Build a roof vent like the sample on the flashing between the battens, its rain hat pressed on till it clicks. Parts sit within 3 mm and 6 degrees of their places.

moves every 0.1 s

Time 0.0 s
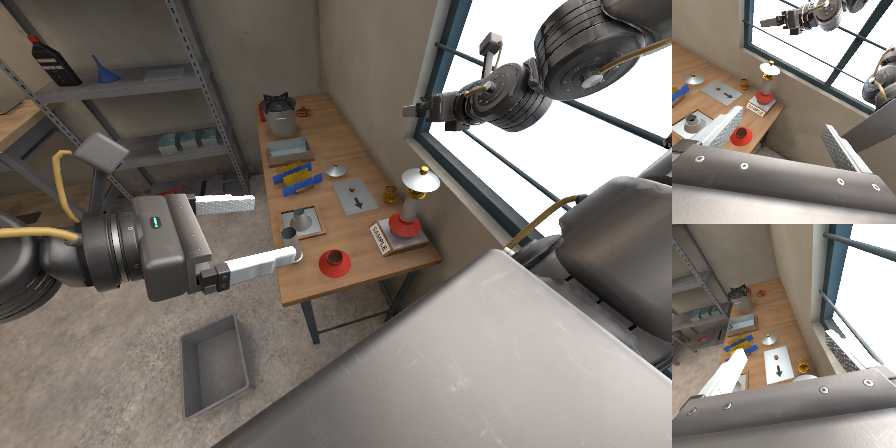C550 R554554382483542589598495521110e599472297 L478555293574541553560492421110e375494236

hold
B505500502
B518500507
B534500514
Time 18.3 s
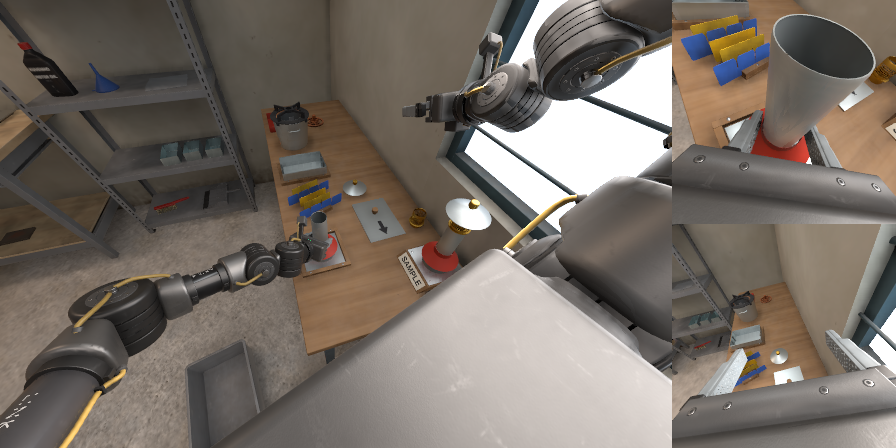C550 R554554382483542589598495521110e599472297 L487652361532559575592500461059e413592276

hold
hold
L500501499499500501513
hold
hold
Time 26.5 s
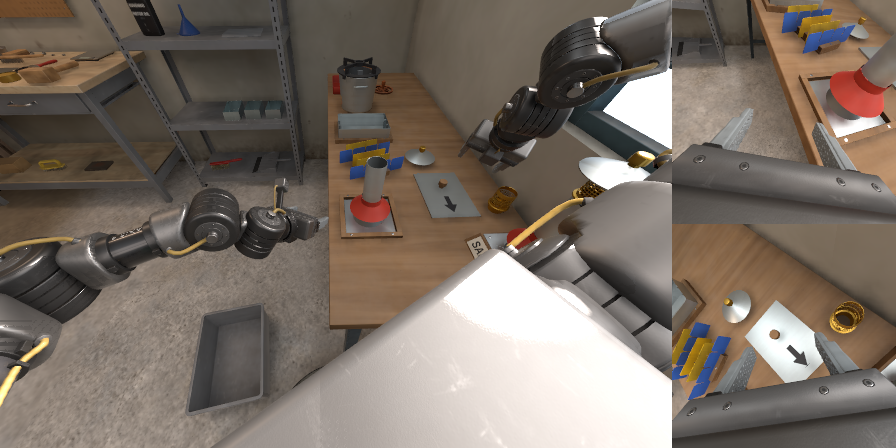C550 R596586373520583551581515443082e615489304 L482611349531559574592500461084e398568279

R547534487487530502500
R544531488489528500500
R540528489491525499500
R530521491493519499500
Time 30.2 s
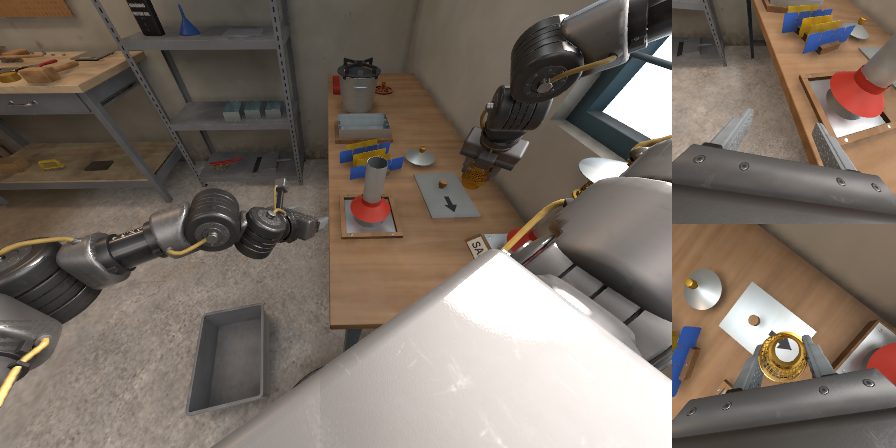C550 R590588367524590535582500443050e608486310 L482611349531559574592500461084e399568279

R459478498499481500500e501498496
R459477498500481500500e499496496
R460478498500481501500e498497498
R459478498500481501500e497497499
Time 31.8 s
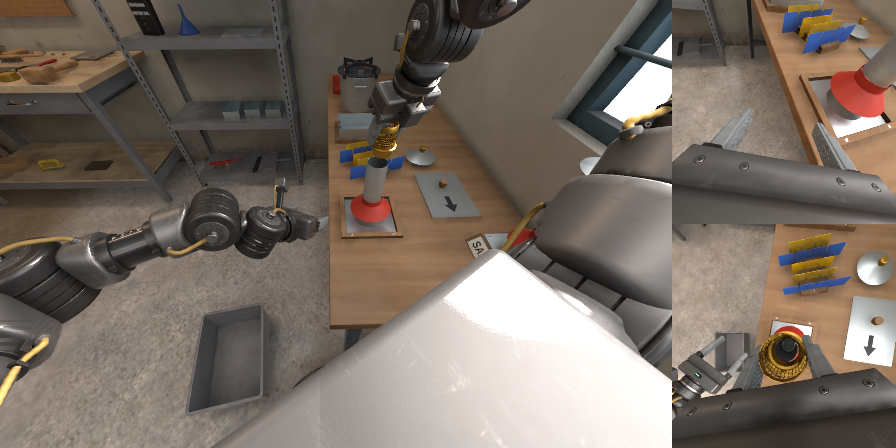C550 R524563362483591538591500541050e593481318 L482611349531559574592500461084e399568279

R496509499
hold
R500500500
hold
hold
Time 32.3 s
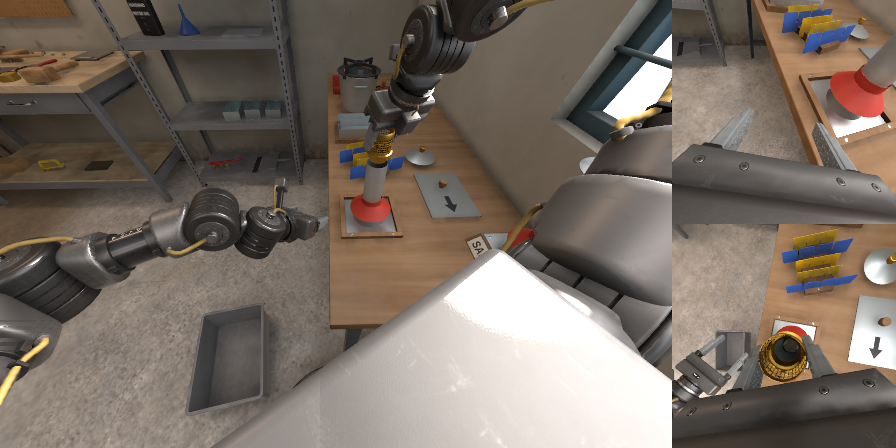C550 R523565362482591538591500542050e592482320 L482611349531559574592500461084e399568279

R500504500
R500509499500499499500
R500512499
R500513499
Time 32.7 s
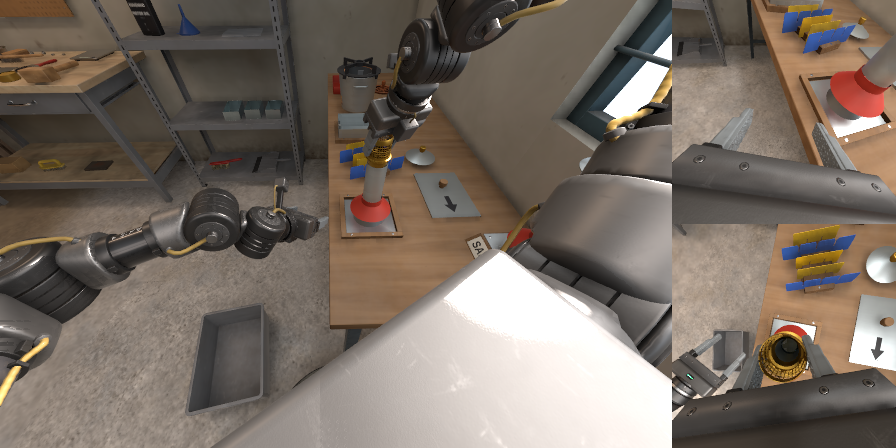C550 R523569362483591538591499542050e591482322 L482611349531559574592500461084e399568279

R500513499
R501512500
R500507500
hold
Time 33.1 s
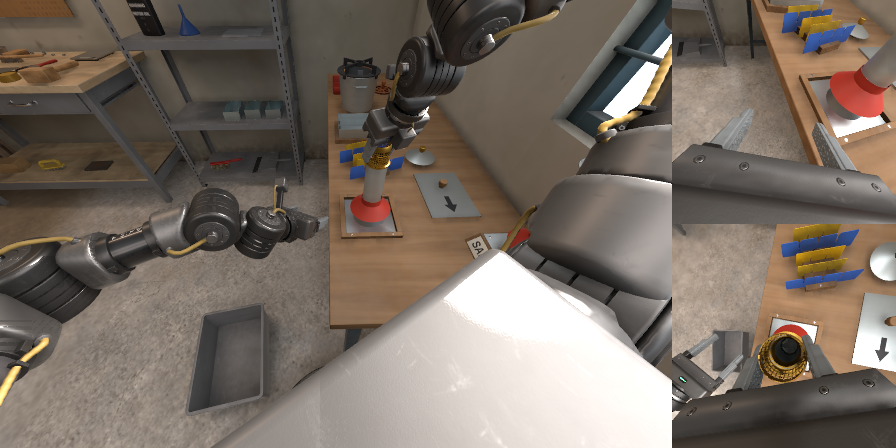C550 R523573362482590539591500542050e591484324 L482611349531559574592500461084e399568279

R500503500500500500500
hold
hold
R500500500
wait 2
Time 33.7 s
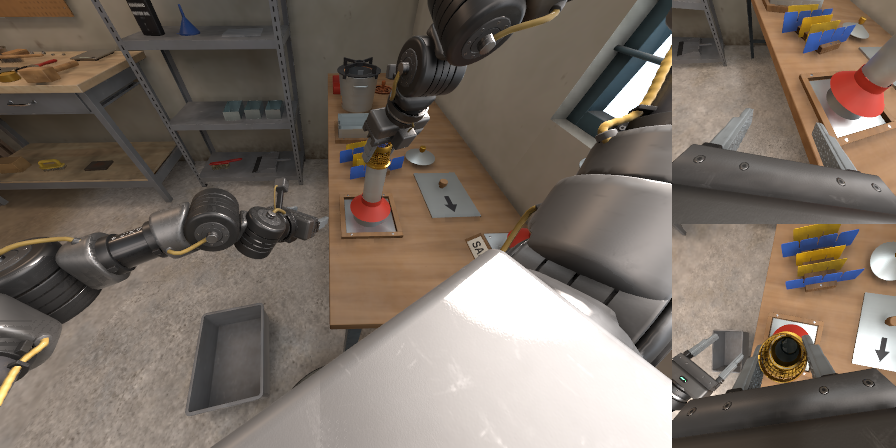C550 R523572362482591539591500542050e591484324 L482611349531559574592500461084e399568279

hold
R500500500500500500515
hold
hold
hold
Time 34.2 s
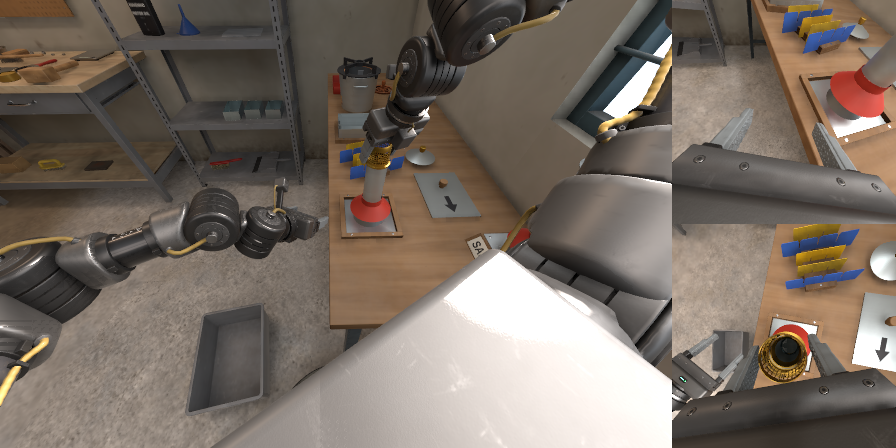C550 R523573362482591538591500542065e591484324 L482611349531559574592500461084e399568279

R500499500500500500512
R501493496
R503484492
R506472487
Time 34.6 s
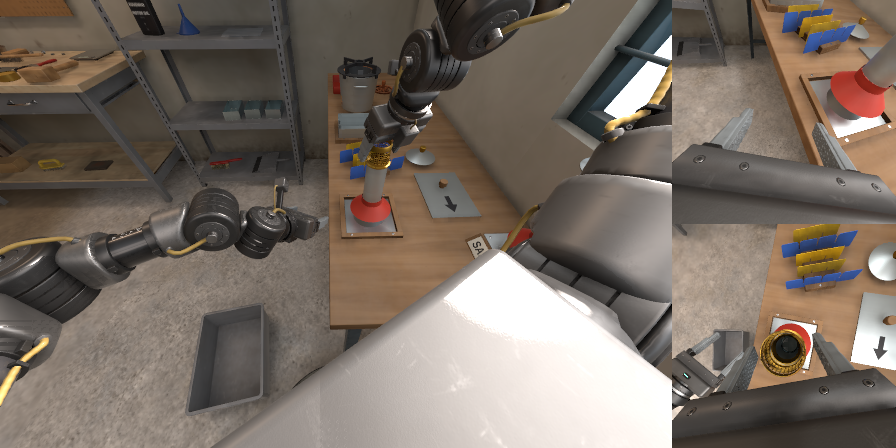C551 R524570360482591538591500542077e592483321 L482611349531559574592500461084e399568278

R508464484500500500477
R509464488500501500500
R512469496
R517479512500502499500
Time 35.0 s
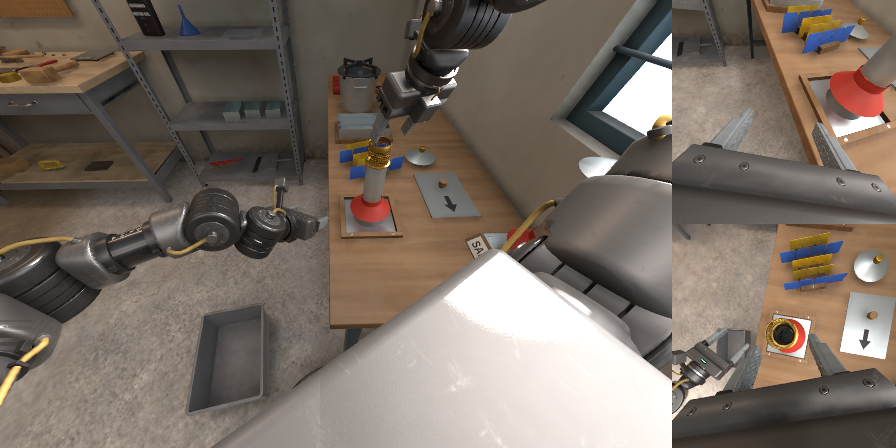C550 R528555356482590539591500542058e598479311 L482611350531559574592500461084e399568279

R523491527501503500500
R527506537501504500500
R528518541501505500500
R527526540501505500500
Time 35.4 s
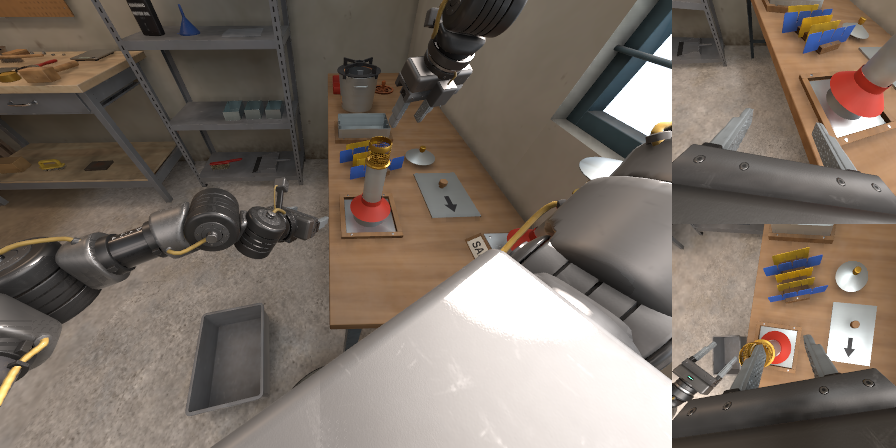C550 R538556370484590540593500537054e604485313 L482611349531559574592500461084e399568279

R526530538501505500500
R526531538501505500500
R526531538501505500500
R526532538502505500500
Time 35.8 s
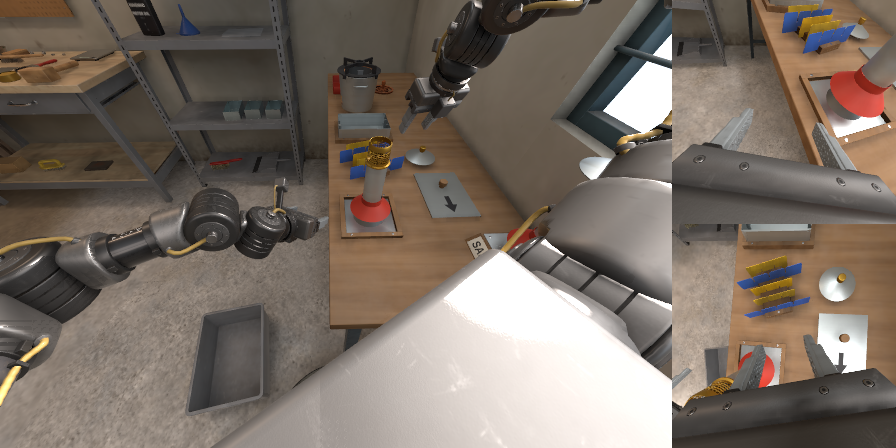C550 R549569386487590542595500530054e608495321 L482611349531559574592500461084e399568279

R526532538502505500500e506527518
R526531538501504500500
R526531538501504500500
R527532539502505500500
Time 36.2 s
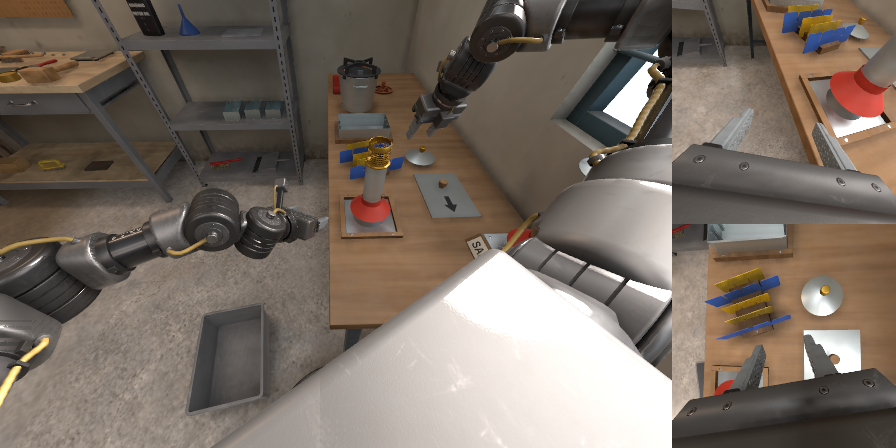C550 R560582402489589543597500524054e609505328 L482611349531559574592500461084e399568279

R526531538502505500500
R526531538502505500500
R525531538501505500500
R524530536501504500500
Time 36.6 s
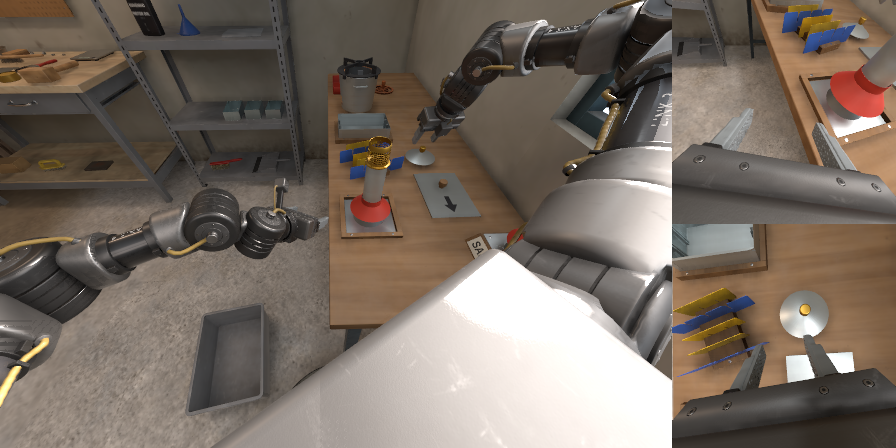C550 R572595418493589545599500517054e606513336 L482611349531559574592500461084e399568279

R522527534502504501500
R517521527502503501500
R512515518501503500500
R506507510
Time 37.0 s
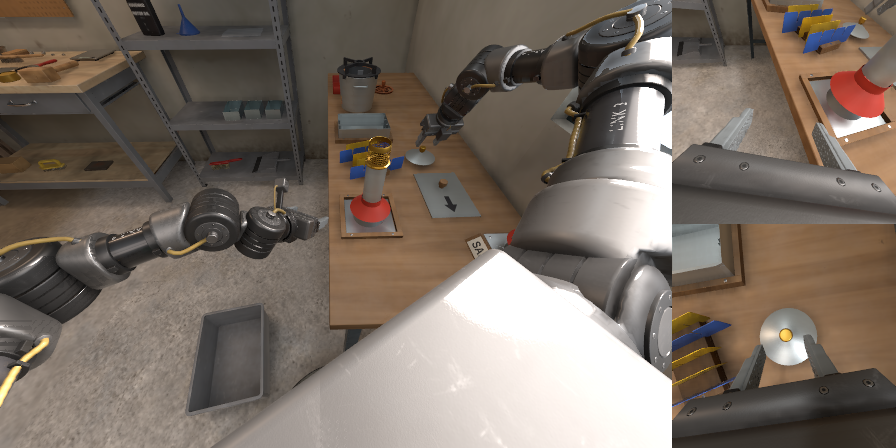C551 R579605429494588546599500512054e601519341 L482611349531559574592500461084e399568278

hold
hold
hold
hold
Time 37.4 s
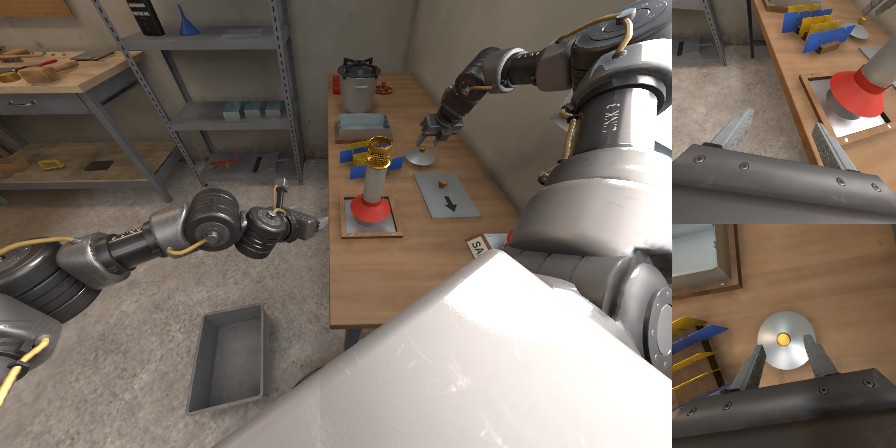C550 R580605430495588547599500512054e601520342 L482611349531559574592500461084e399568279

R499508504
R498516508500500500483
R498519509
R498516508
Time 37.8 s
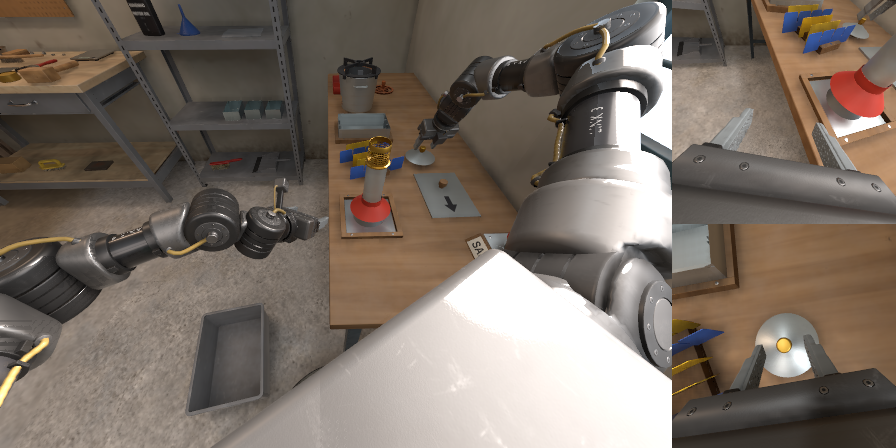C550 R579611433495588547599500512048e598523345 L482611349531559574592500461084e399568279

R499509504
hold
R500499500
R500500500501500500474
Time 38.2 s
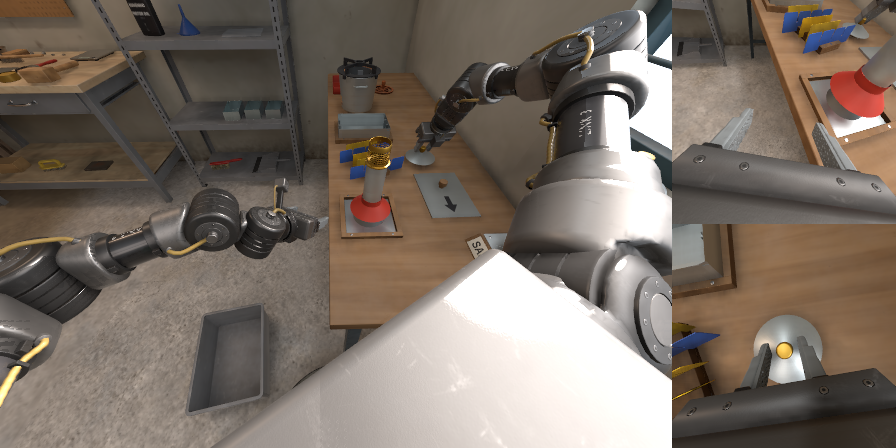C550 R579613434494588547599500512037e596524346 L482611349531559574592500461084e399568279

hold
hold
hold
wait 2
R500488499
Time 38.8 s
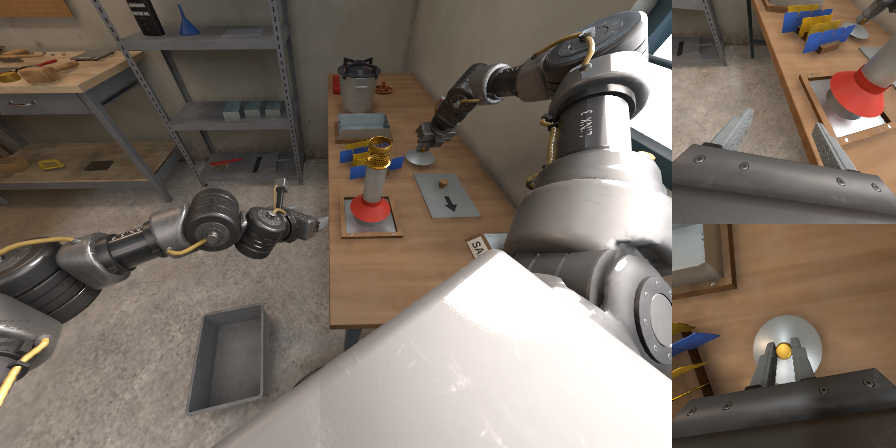C550 R579613434494588547599500512020e597524346 L482611349531559574592500461084e399568279

R500474499
R498458498
R496449495500499500500
R491446488e504473486
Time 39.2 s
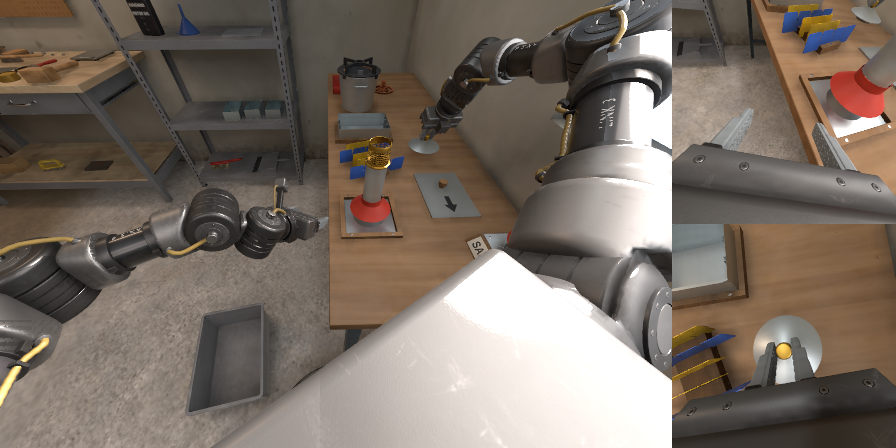C551 R578598433494588547599500512020e598516342 L482611349531559574592500461084e399568278

R485449482499498500500e506474483
R479454474500496500500
R474461467500495500500
R471466461500495500500
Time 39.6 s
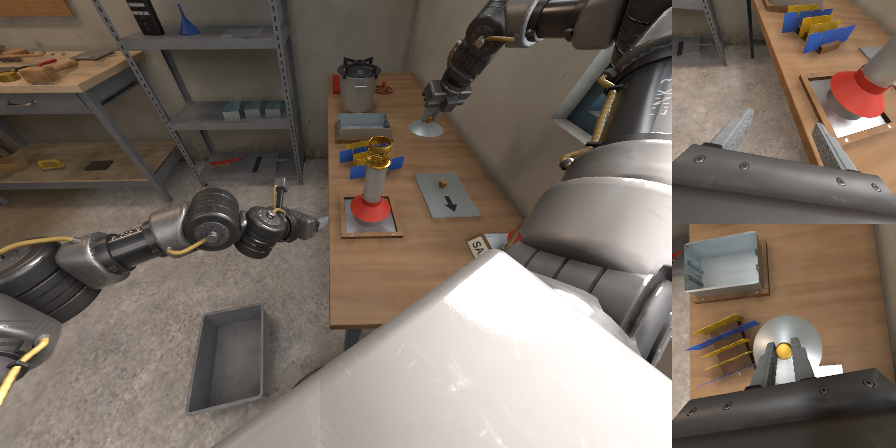C551 R571579423492588547599500517020e602506334 L482611349531559574592500461084e399568278

R469470459499495500500
R467472459499495500500
R467473459500495500500
R467473459500495500500
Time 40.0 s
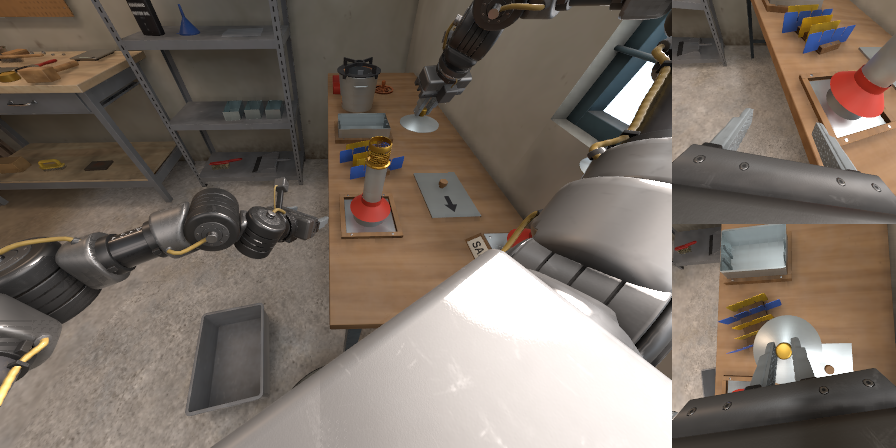C550 R559568408489588546597500523020e604497326 L482611349531559574592500461084e399568279

R468473458499494500500
R467473458499494500500
R467473458500495500500
R468473459500495500500
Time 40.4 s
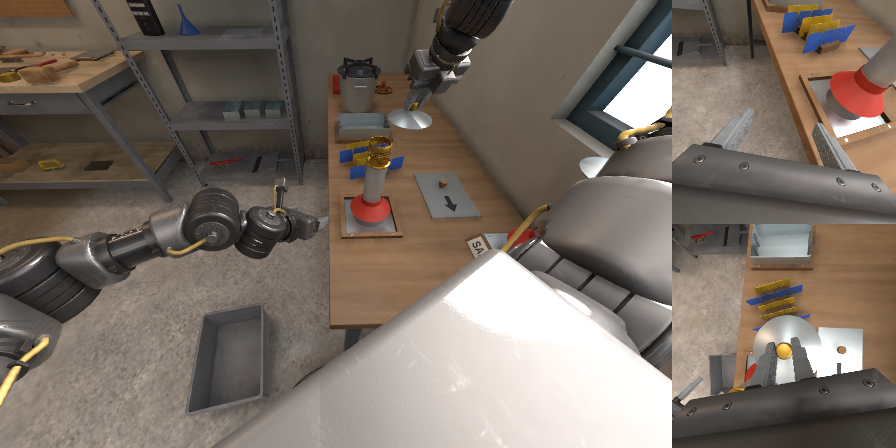C550 R545555389485588546595500531020e603488319 L482611349531559574592500461084e399568279

R467473458499494500500e492481485
R466477457499494500500
R466483457500495500500
R469493461500495500500
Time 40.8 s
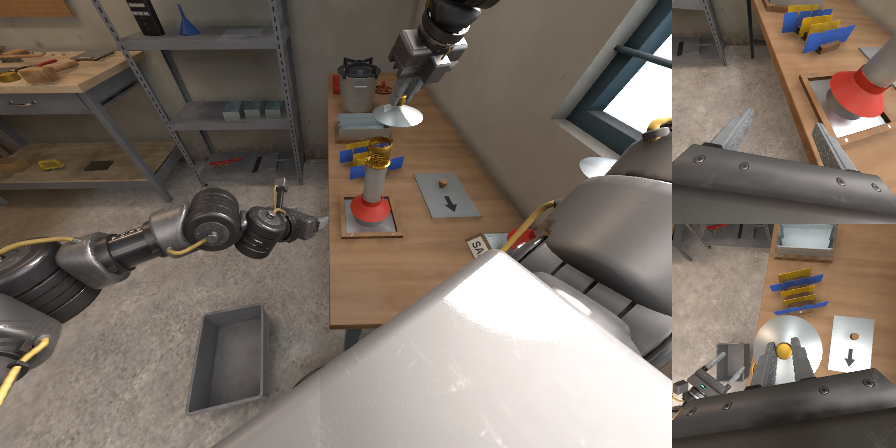C550 R531546371482588545592499538020e599480312 L482611349531559574592500461084e399568279

R474503466499496500500
R483511478499497501500
R491515489
R497511497
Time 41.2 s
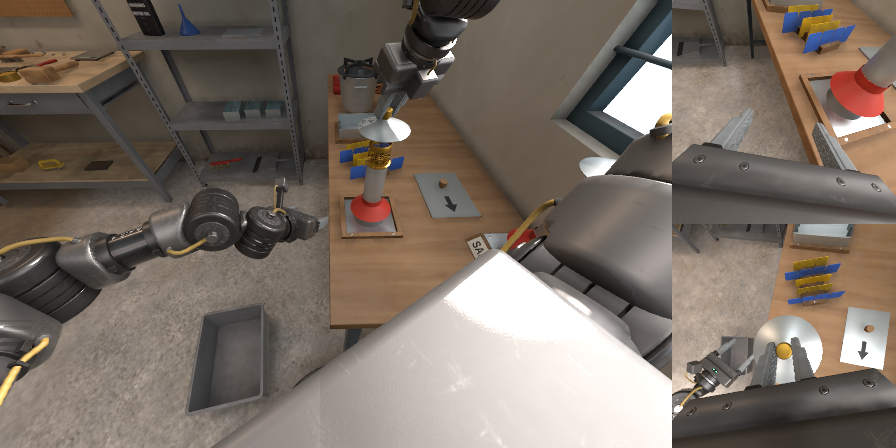C550 R524549361480588543591500542020e596478311 L482611349531559574592500461084e399568279

hold
R499500499
hold
hold
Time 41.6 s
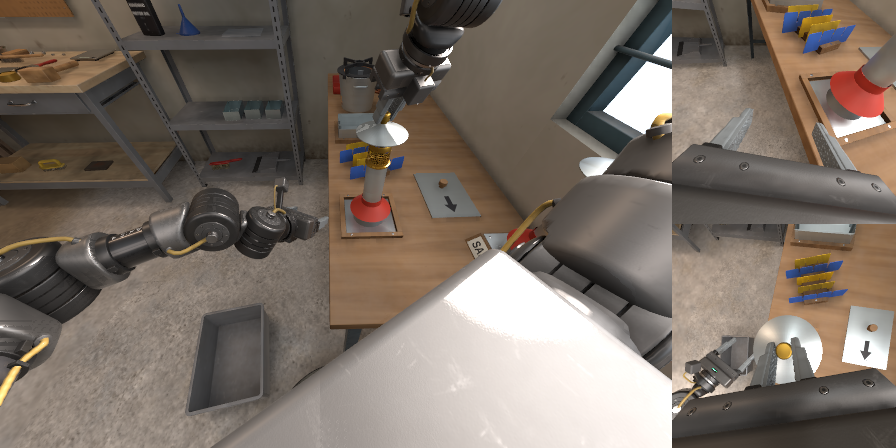C550 R523550361480588543591500542020e596478312 L482611349531559574592500461084e399568279

hold
R500504500
R500509500499500500500
R500511500
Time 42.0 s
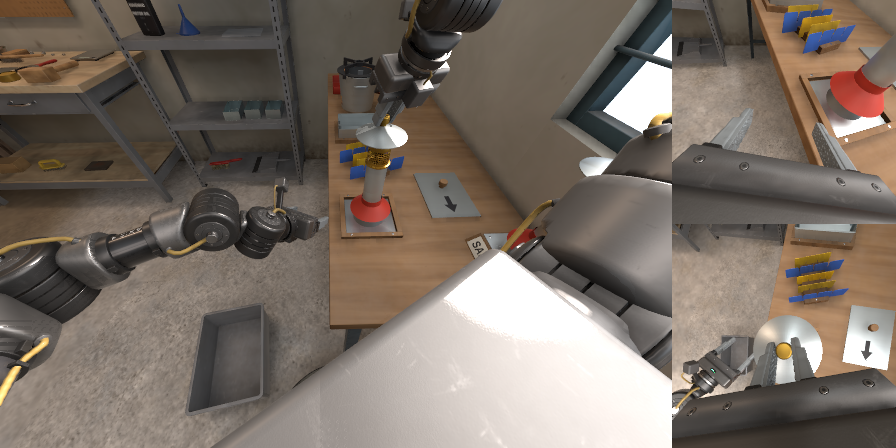C550 R523552361480588543591500542020e596478313 L482611349531559574592500461084e399568279

R501511500
R500510500
R500509500
R500509500
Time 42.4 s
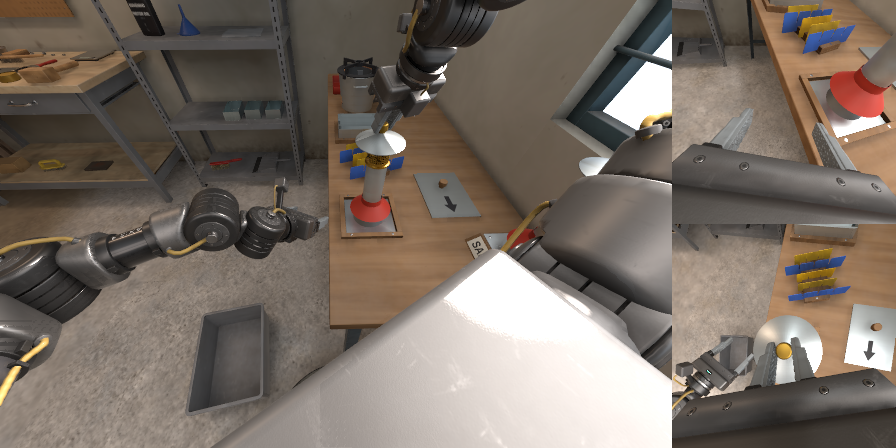C550 R523555361480588543591500542020e595479315 L482611350531559574592500461084e399568279

R500511501
R500512502
hold
R500509501
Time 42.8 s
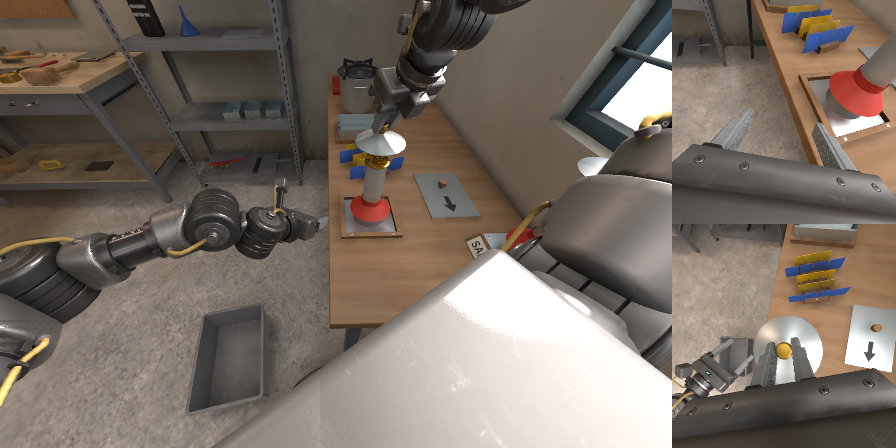C550 R523556362479587544591500542020e595480315 L482611350531559574592500461084e399568279

R500506501
R500503501
R500501500
R500500500
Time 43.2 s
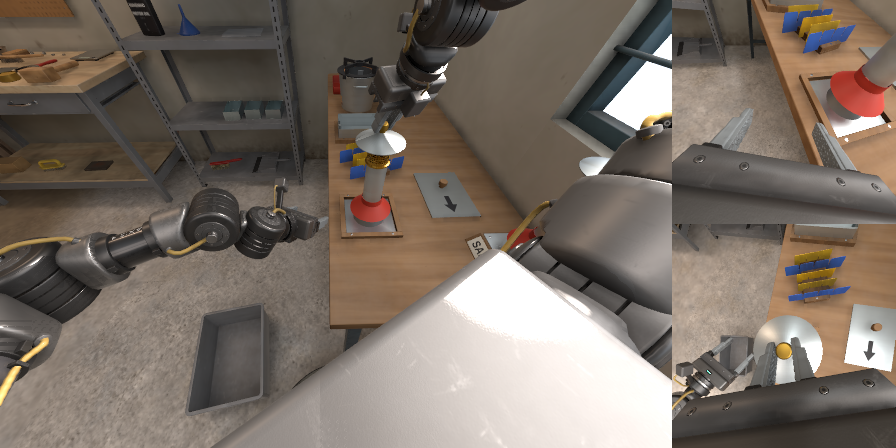C550 R523555361480588543591500542020e595479314 L482611349531559574592500461084e399568279

hold
hold
hold
R500500500500500500514
hold
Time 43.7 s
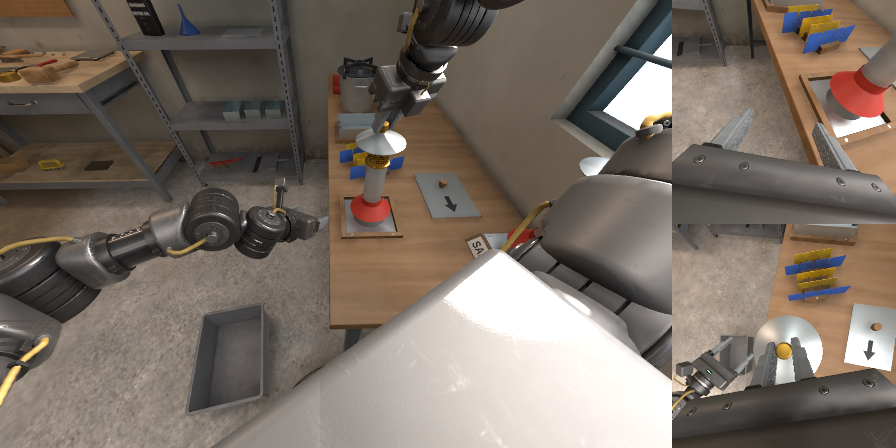C550 R523555361480588543591501542020e595479314 L482611349531559574592500461084e399568279

hold
hold
hold
R500500499
R502497495500500500512
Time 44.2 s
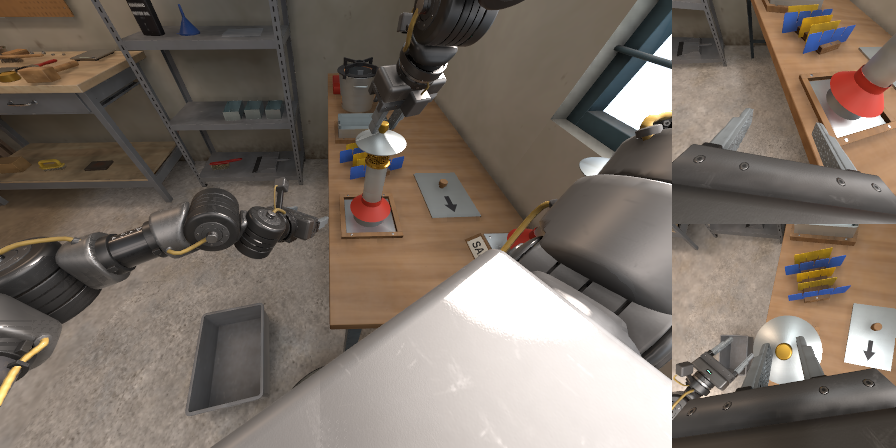C550 R524555361480588542591501542034e595479314 L482611349531559574592500461084e399568279

R506490487
R510482478500500500528
R514475469
R516471466
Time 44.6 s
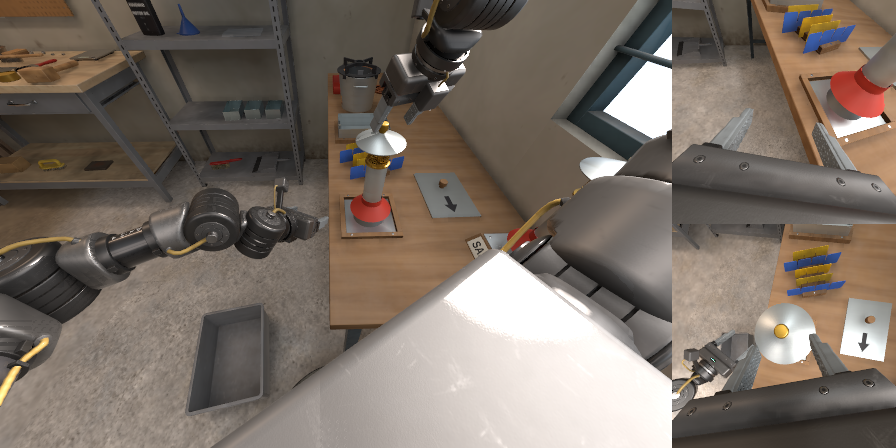C551 R527550355480588543591501542068e601478306 L482611349531559574592500461084e399568278

R516470466
R513474471e516499473
R509481479
R505489488
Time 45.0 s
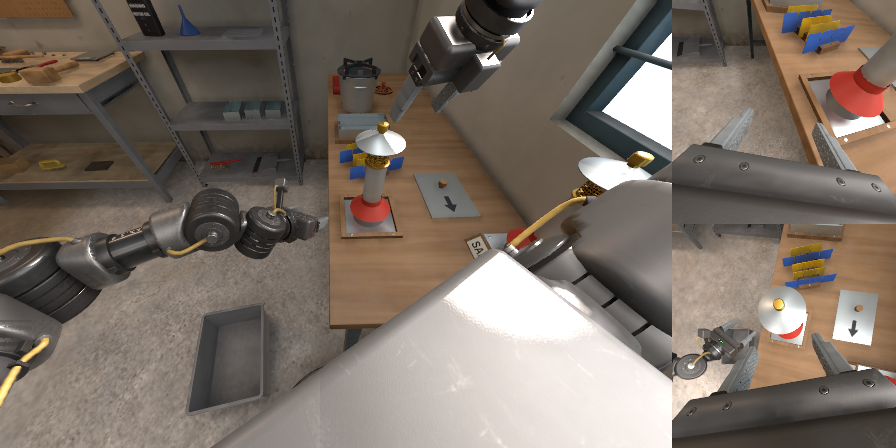C550 R533538341479588543591501542075e608478294 L482611349531559574592500461084e399568279

R502495495
hold
R500500500
hold
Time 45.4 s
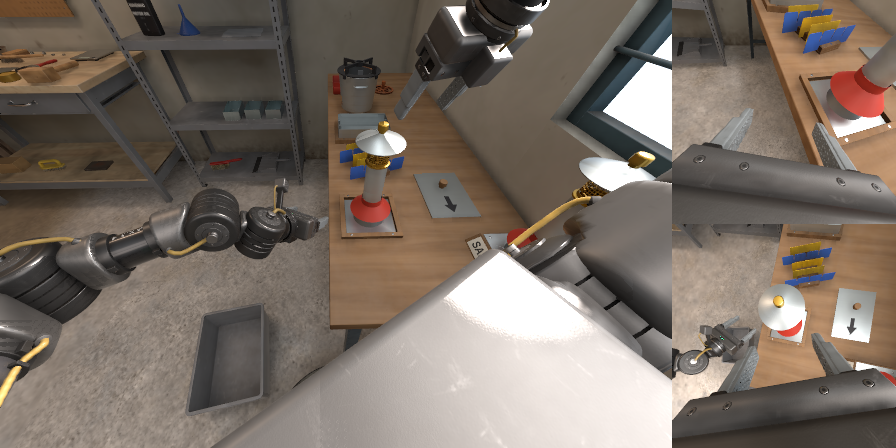C550 R534537340480588542591501542075e609477293 L482611349531559574592500461084e399568279

hold
hold
hold
hold
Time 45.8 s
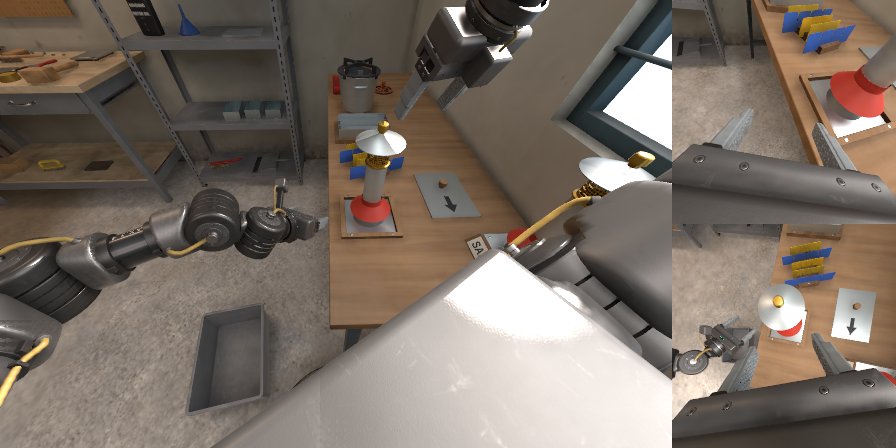C550 R534537340480588542591501542075e609477293 L482611349531559574592500461084e399568279

hold
hold
hold
hold
